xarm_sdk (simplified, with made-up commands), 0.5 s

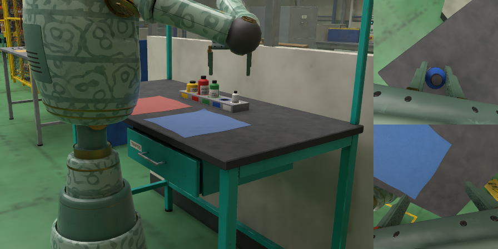R 385 -247 1060, 1 0 -100, 70 -71 1, 110. L 314 742 931, 37 29 -88, 61 -79 0, 33. Base. Camera -498 -1242 1242, 56 78 -26, 81 -58 0
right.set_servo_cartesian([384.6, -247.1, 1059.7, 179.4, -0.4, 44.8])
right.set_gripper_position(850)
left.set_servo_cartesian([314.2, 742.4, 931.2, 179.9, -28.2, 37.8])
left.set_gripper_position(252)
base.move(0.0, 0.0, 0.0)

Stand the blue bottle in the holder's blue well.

right.set_servo_cartesian([384.7, -247.4, 1059.6, 179.5, -0.4, 44.8])
left.set_servo_cartesian([359.3, 636.6, 956.8, 179.6, -27.9, 36.6])
left.set_gripper_position(215)
base.move(0.0, 0.2, 0.0)
